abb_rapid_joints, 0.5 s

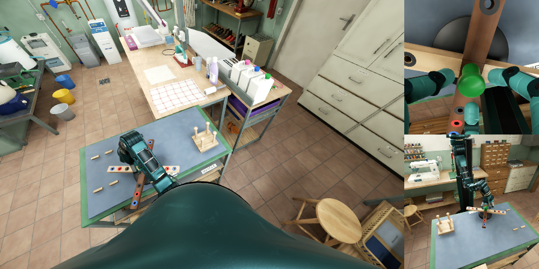R joints -39 22 102 21 -94 157, 390 306 124, -10 -5 -99, -33 -94 8, 45, tips 0 -31 152, 26 15 152, -27 15 152. Torso joints 758. Base. Camera 102 -3 793, 57 -3 -82, -5 -100 0
MoveAbsJ [-39.0,22.3,102.0,21.0,-94.2,157.3], vmax, fine, tool0;
g_MoveTo 44.8;
Set_thumb [0.0,-31.0,152.2];
Set_index [26.2,15.1,152.1];
Set_middle [-26.6,15.4,152.1];
Set_torso [758.4];
Set_base [0.0,0.0,0.0];

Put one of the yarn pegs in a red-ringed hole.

MoveAbsJ [-33.4,22.4,113.2,24.2,-101.7,159.1], vmax, fine, tool0;
g_MoveTo 45.2;
Set_thumb [0.0,-31.1,152.2];
Set_index [26.0,14.5,151.8];
Set_middle [-26.3,15.3,152.3];
Set_base [0.1,0.0,0.0];
